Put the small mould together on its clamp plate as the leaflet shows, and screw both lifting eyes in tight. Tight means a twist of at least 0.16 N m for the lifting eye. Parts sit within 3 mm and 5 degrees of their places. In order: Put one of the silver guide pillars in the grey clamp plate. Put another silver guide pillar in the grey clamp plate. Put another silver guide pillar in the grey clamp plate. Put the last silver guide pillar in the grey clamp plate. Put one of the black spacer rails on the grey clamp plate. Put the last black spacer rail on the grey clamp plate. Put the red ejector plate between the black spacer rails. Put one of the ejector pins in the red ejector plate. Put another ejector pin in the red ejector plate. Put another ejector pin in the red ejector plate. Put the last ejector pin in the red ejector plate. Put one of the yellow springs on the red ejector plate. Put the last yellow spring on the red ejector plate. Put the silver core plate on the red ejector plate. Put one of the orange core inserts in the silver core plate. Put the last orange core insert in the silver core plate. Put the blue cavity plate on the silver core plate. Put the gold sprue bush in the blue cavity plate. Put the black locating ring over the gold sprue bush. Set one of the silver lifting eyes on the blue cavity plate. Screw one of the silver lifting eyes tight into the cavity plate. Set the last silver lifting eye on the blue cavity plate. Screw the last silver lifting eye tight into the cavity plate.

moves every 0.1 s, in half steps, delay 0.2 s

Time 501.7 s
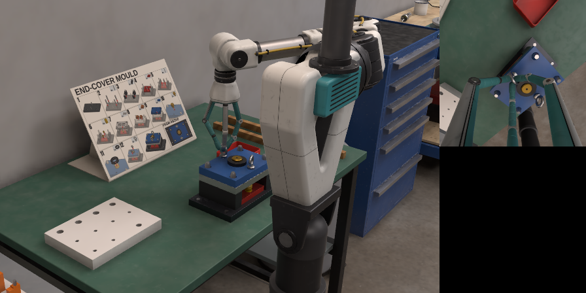C525 R506682649500600499581500441005t500491698i508505697m493502697e598600654

R505496497500642500500t500510496i489493495m510496496
R505496497500642500500t500511496i487493494m512495495
R505494495500642498500
R505494495500642498500t500513496i486492494m513495495
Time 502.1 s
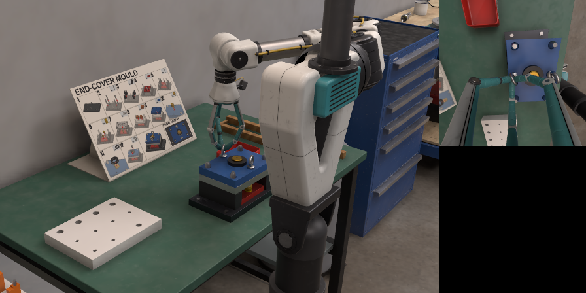C525 R506682650499600500513500401001t500492697i506504697m495500696e598601654

R505494493500644498500e502498500
R502494491500644500500
R502494491500642500500t500513496i486491494m514494495
R500494490500642500500
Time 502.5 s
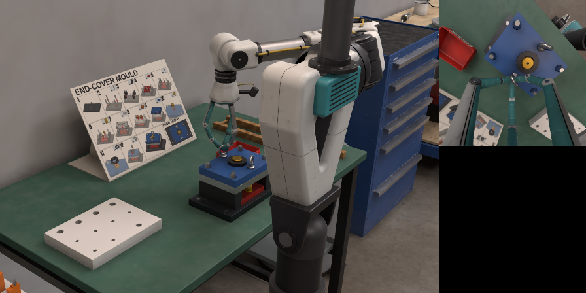C525 R507682650500600500437500422000t500493697i505504697m495500696e598601654

R500494490500642500500
R498496490500642500500t500514495i485490493m515493494
R498494490500642502500e504498499
R496494493500642502500i485490493e502496500
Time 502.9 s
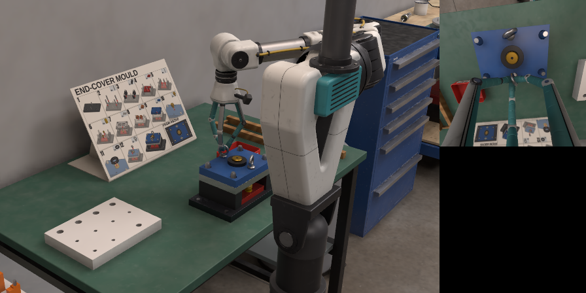C525 R507682650500600500400500492000t500494698i505504697m496501697e598602654

R496494493500642502500t500514495
R495494495500642502500
R495494495500642500500m515493493
R495494497500642500500
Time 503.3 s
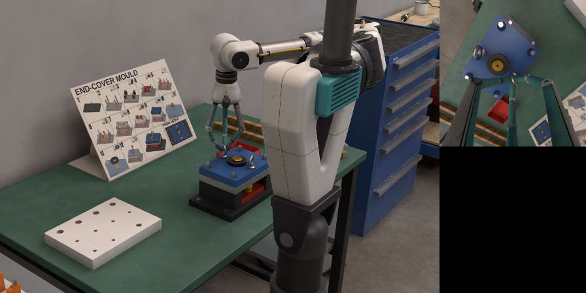C525 R508682650500600500419500558000t500494698i505504697m496501697e598602654

R495494497500642502500
R495494497500642502500e506498499
R496494499502642502500
R498494498502642500500i484490492
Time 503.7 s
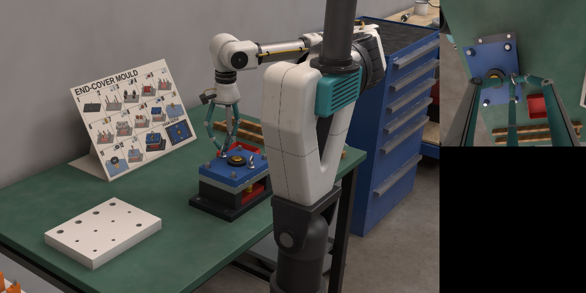C525 R507682649501600500495500600000t500494698i505504698m496501697e598603654

R498494500502642500500
R498494500500636502500
R500494502500598502500
R500494502500556502500
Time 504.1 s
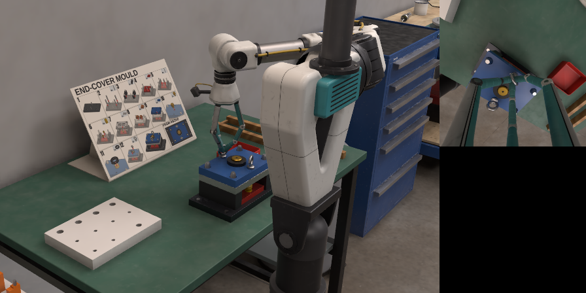C525 R507682649501600500568500573000t500494698i505503698m496501697e597604654

hold
Rt500515494
R502494502502502500500
hold
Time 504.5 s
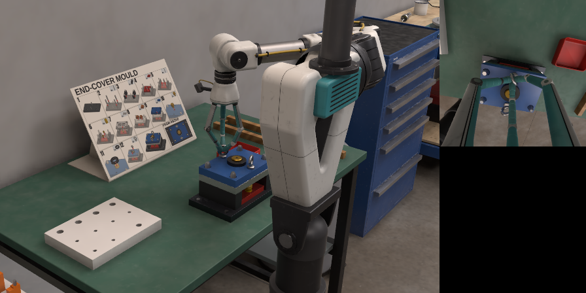C525 R507682649500600499583500555000t500494698i505503697m496501697e598604654

hold
R502498498500500500500
hold
hold
Ri484491493
R502498498t500514495
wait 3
Rm515492493
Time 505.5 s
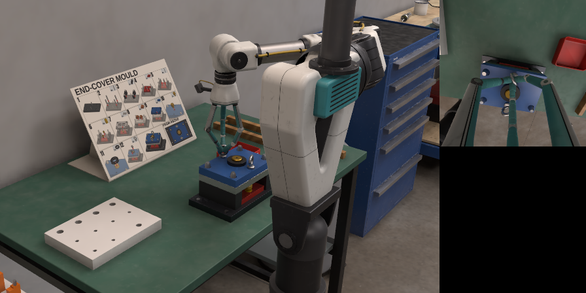C525 R507683649500600499584500555000t500495698i505503697m496502697e598604654

Rt500511496i488493494m512494495
Rt500497499i501500498m499501499
Rt500482501i515509501m484510502
Rt500477502i520512502m479513503
R499496496t500480502i518511503m480513503
Rt500492500i508505501m491505501
Rt500499500i502501500m498501500
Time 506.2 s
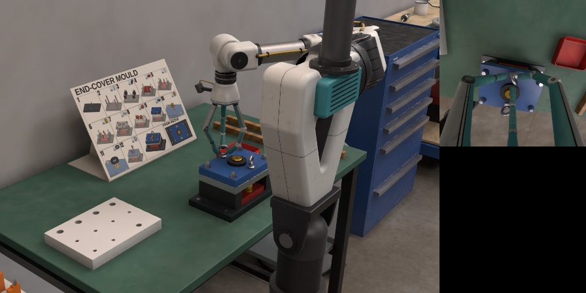C525 R507683649500600499584500555042t500472700i524514699m476514700e598604654

hold
R500496498500476500500
R500494500502432500500
R500492502502392500500
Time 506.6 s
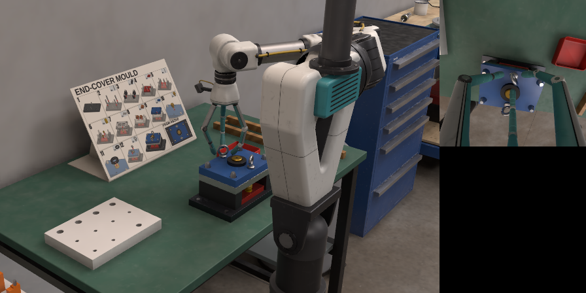C525 R507683649500600499582500557046t500471700i525515699m474515700e598604654

R500494500500368500500
R500496498500360500500
R502496498500358500500e504494499
R501498496500358500500
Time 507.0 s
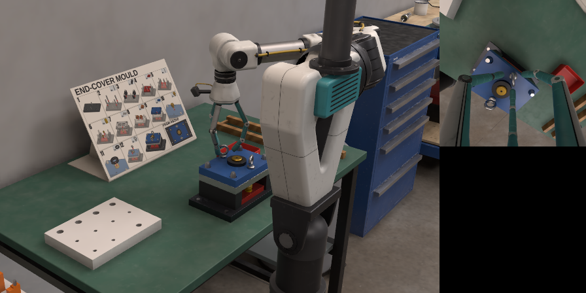C525 R507682650500600500529500596046t500471700i525515699m474515700e598604654

R501496496500358500500
R499498496500356500500
R500496498500356500500e502492500
R500498498500356500500
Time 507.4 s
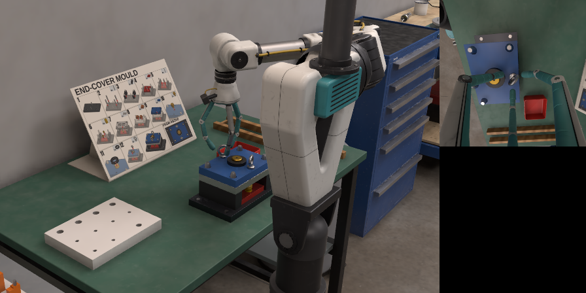C525 R507682649500600500450500587046t500471700i525515699m474515700e598604654

R502496498500358500500
R501498496500358500500
R501498496500356500500
R499498496500356500500
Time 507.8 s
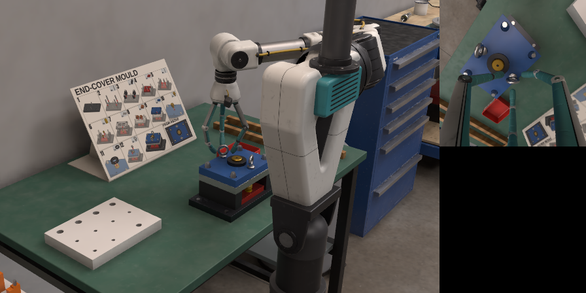C525 R507682650500600500403500523046t500471700i525515699m474515700e598603654

R500498498500356500500e506490501
R500496498500358500500
R500496498500358500500
R501496496500356500500
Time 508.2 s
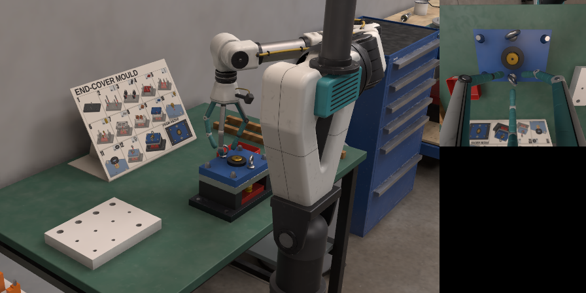C525 R507682650500600500417499444046t500471700i525515699m474515700e598602654

R501498496502356500500
R501498496502356500500
R499498496500358500500
R499498496500358500500e500492500
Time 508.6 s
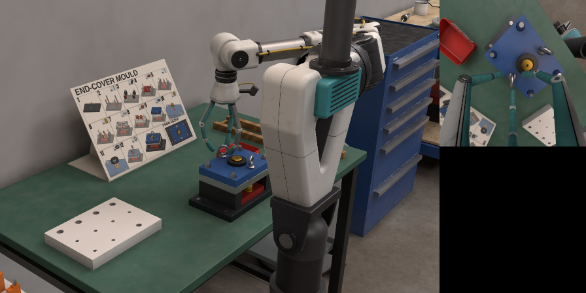C525 R507682649500600500484500401046t500471700i525515699m474515700e598602654

R500498498500356500500
R500496498500356500500
R502496498500356500500
R501498496500382500500
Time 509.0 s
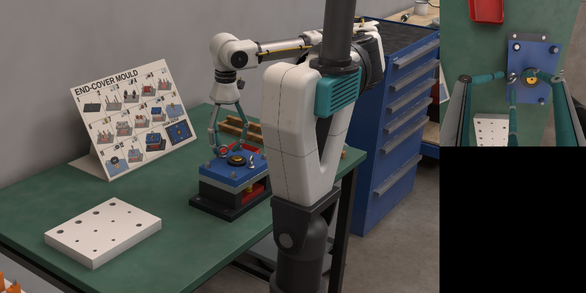C525 R507682649500600500553500415046t500471700i525515699m474515700e598601654

R501498496500424500500
hold
hold
hold
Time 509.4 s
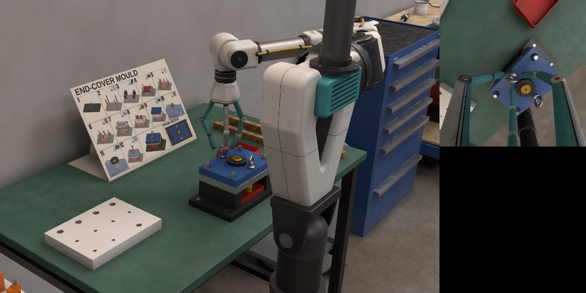C525 R507682649500600499593499462046t500471700i525515699m474515700e598601654

hold
R500498498
R498498500t500503500i498499500m503499500
Rt500509500i493496500m507496500
Rt500512500i490494500m511494500
Rt500512500i490494500m510494500
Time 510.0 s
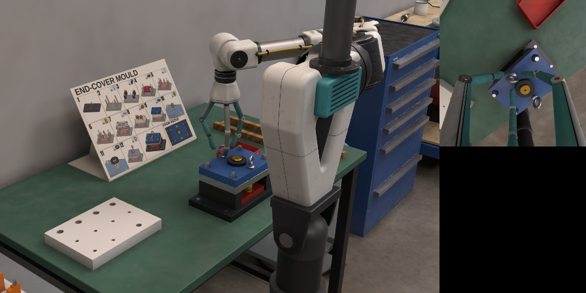C525 R507682650500600499593499463043t500473700i524514699m476514700e597601654

Rt500505500i496498500m504497500
Rt500499499i496498500m504498500
Rt500506498i496497498m505497498
Rt500513496i488493495m512493495
